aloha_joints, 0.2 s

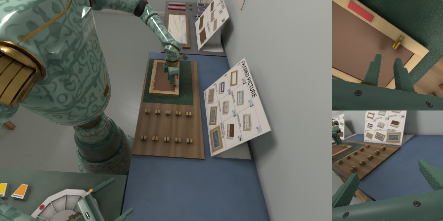R joints -39 33 26 96 -65 71 -130, 276 -386 139, 72 67 -18, 68 -73 1, 110. L joints 59 49 -85 99 -141 86 48, 417 259 77, 0 0 -100, 34 -94 0, 24. Torso joints 428. Base. Camera 412 -511 799, -1 60 -80, 100 7 4
[1.032, 0.858, -1.488, 1.722, -2.464, 1.503, 0.833, 0.22, -0.687, 0.571, 0.446, 1.678, -1.126, 1.236, -2.263, 1.00, 0.428, 0.000, 0.000, 0.000]

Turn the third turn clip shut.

[0.950, 0.912, -1.430, 1.833, -2.541, 1.551, 1.200, 0.22, -0.687, 0.571, 0.446, 1.679, -1.126, 1.236, -2.262, 1.00, 0.428, 0.000, 0.000, 0.000]
